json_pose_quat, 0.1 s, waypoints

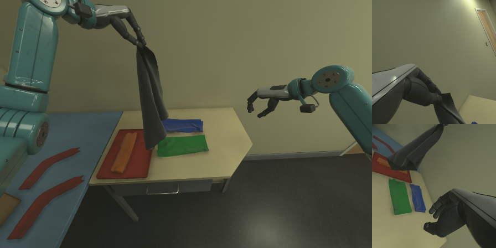R 559 -274 1132, 18 8 -98, 70 69 18, 22, tips 15 28 125, 21 66 125, 4 65 125. L 639 146 1354, 28 -50 -82, -79 37 -50, 0, tips 14 -38 125, 19 -51 126, 4 -48 126. Base. Head 0 41. Camera 127 -1 1447, 75 0 -66, 0 -100 0
{"right": {"position": [0.559, -0.274, 1.132], "rotation": [0.067, 0.384, 0.918, 0.070], "gripper": 0.022, "thumb": [0.015, 0.028, 0.125], "index": [0.021, 0.066, 0.125], "middle": [0.004, 0.065, 0.125]}, "left": {"position": [0.639, 0.146, 1.354], "rotation": [0.002, 0.475, -0.826, 0.302], "gripper": 0.000, "thumb": [0.014, -0.038, 0.125], "index": [0.019, -0.051, 0.126], "middle": [0.004, -0.048, 0.126]}, "base": [0.000, 0.000, 0.000], "head": [0.000, 0.720]}

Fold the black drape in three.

{"right": {"position": [0.560, -0.274, 1.130], "rotation": [0.068, 0.384, 0.918, 0.069], "index": [0.021, 0.066, 0.126], "middle": [0.004, 0.065, 0.126]}, "left": {"position": [0.641, 0.147, 1.353], "rotation": [0.006, 0.474, -0.827, 0.302], "thumb": [0.017, -0.063, 0.116], "index": [0.019, -0.037, 0.120], "middle": [0.005, -0.041, 0.122]}, "head": [-0.006, 0.719]}
